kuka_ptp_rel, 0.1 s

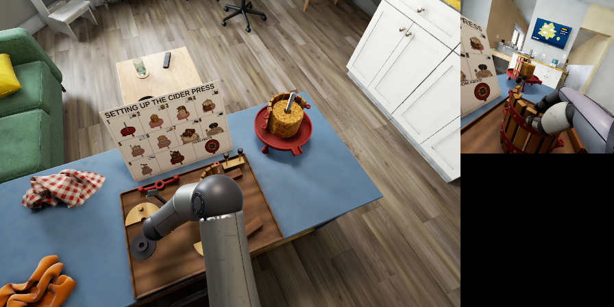R joints 116 15 31 112 69 94 15, 490 -201 124, 53 -32 -78, -9 -94 33, 3, tips 13 30 104, 14 48 105, 3 46 105, -11 49 101. Torso joints 730. Base. Camera 203 -192 850, 46 -18 -87, -37 -93 0

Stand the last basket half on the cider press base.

PTP_REL {A1 1.25, A2 0.41, A3 0.24, A4 0.68, A5 0.42, A6 0.20, A7 -0.67}
GRIP(0.0)
